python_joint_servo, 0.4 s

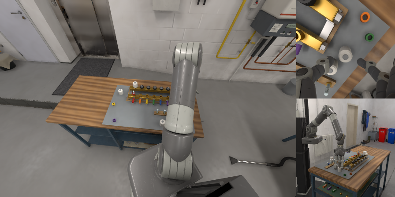R joints 29 46 -19 92 5 51 19, 501 -414 94, 0 -2 -100, 3 -100 2, 58, tips 0 -41 176, 30 122 159, 0 40 178, -30 125 157. Torso joints 837. Base. Head -22 51. Camera 11 127 861, 59 -24 -77, -38 -92 0
arm.servo_j([0.513, 0.810, -0.326, 1.603, 0.088, 0.888, 0.333])
arm.gripper.move(0.058)
arm.move_thumb(0.000, -0.041, 0.176)
arm.move_index(0.030, 0.122, 0.159)
arm.move_middle(0.000, 0.040, 0.178)
arm.move_ring(-0.030, 0.125, 0.157)
torso.move(0.837)
base.move(0.000, 0.000, 0.000)
head.move(-0.390, 0.886)

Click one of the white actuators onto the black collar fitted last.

arm.servo_j([0.521, 0.853, -0.315, 1.595, 0.112, 0.846, 0.338])
arm.move_index(0.030, 0.126, 0.156)
arm.move_ring(-0.030, 0.124, 0.158)
